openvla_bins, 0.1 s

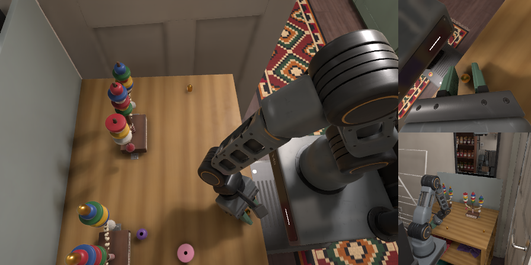R 136 217 667, 51 73 46, -64 68 -37, 30. Base. Camera 716, 6 -44 -90

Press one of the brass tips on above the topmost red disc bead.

128 129 129 128 128 128 82 128 128 128
